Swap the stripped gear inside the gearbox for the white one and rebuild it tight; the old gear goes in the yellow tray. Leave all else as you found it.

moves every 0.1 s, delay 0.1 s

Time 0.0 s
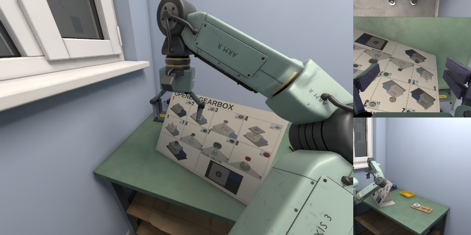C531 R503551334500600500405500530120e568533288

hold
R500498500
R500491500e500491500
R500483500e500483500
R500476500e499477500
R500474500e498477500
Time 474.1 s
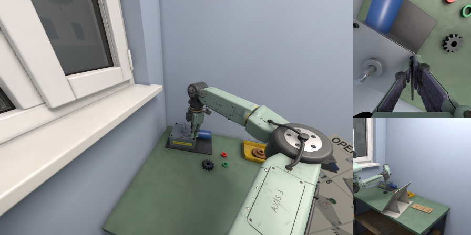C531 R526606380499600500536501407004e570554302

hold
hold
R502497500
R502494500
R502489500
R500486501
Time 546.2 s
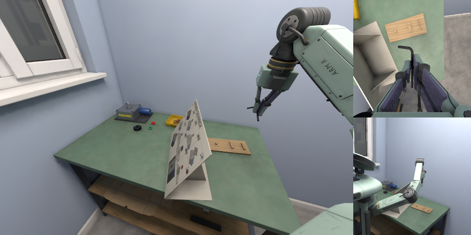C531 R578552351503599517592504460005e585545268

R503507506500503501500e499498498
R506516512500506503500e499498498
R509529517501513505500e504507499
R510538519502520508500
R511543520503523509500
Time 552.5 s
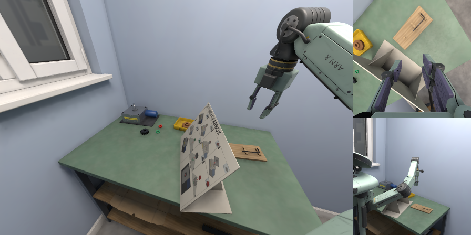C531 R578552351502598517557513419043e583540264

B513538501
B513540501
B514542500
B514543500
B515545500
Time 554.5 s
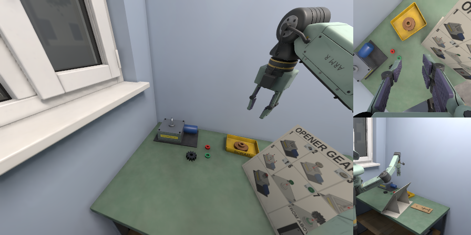C531 R578552351502599517557513419043e585540263

B510530500
B509526500
B508523500
B507520500
B505517500
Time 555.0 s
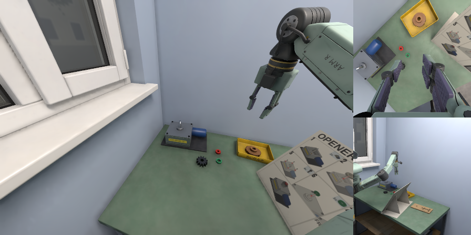C531 R578552351502599517557513419043e584540264

B504515500
B503511500
B503507500
hold
hold
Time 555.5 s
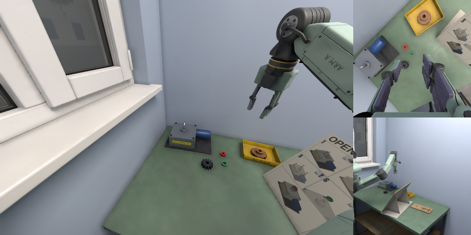C531 R578552351502599517557513419043e584540264

hold
hold
hold
R497509501
R493520502499500500500
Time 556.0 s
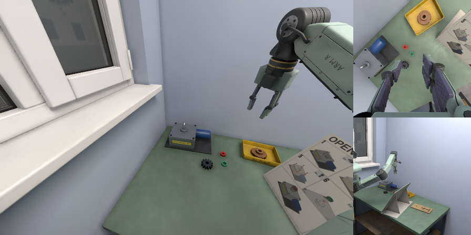C531 R578552351502599517557513419043e583540264

R491532503498500500500
R490541504497500501500
R490547503496501501500
R490550503496501501500
R490551503496500501500
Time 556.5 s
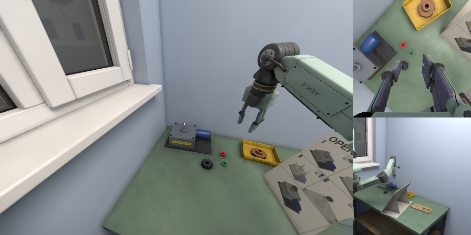C531 R573572353502599512556509418043e587547264

R490551503497500501500
R490551503497500500500
R491551503496500500500
R491551503496500501500e506525508
R491549503497500501500
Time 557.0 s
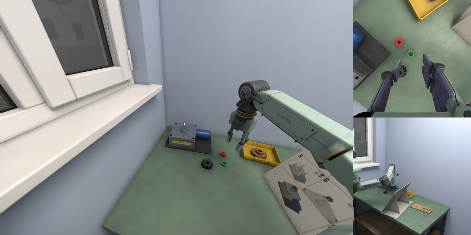C531 R569596354501600506556504417043e591558266

R492547503497500501500
R493544502497500500500
R495535501498500500500
R497527501
R499514501
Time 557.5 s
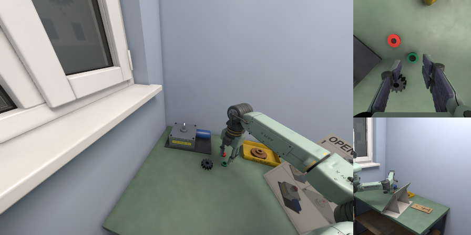C531 R565621355500600500556500417043e593569270

R499505500
R500500500500500500500
hold
R500501500
R500509499
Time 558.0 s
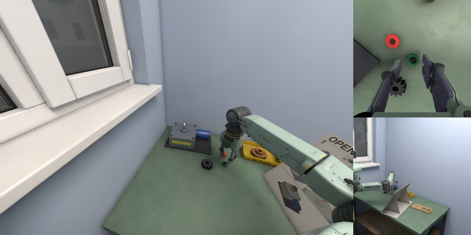C531 R565624356500600500556500417043e593571270

R500516498499500501500
R500517498
R500514499
R500508500
hold
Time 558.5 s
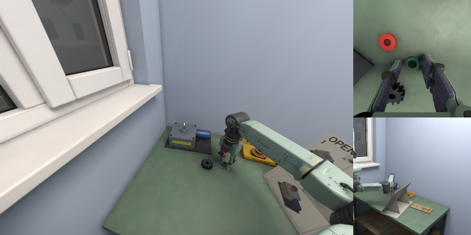C531 R564631355499600499556500417043e594574270

R500500500
R500500500500500500460
R500500500500500500460
R500500500500500500460
R500500500500500500461
hold
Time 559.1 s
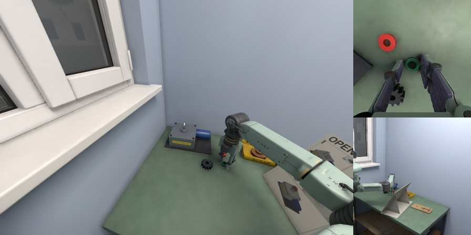C531 R564631355499600499556500417032e594574270

hold
hold
hold
hold
hold
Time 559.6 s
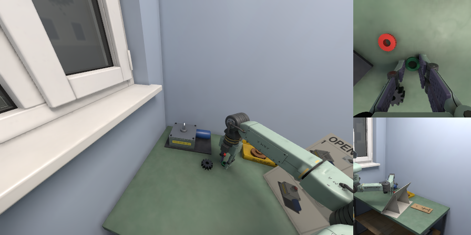C531 R565631355499600499556500417027e594574270

R498491502
R494481505500499500500
R486472513500494500500
R478470520500489500500
R472469526500486499500
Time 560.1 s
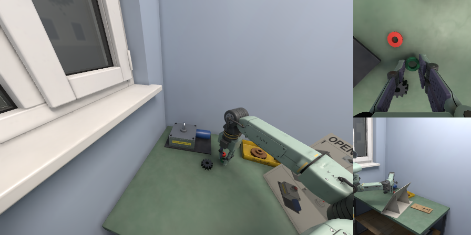C531 R562624357499600499559500419027e592571273

R469469528500485499500
R467470530500485500500e479490536
R467471530500485501500
R467474530500485500500
R467475530501485500500
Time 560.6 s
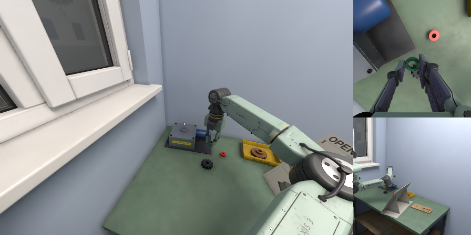C531 R546608372500600499578500437027e582564291

R465476531501485500500
R466477531501485500500
R465478532501485500500
R464480533501485500500
R466486531501486499500
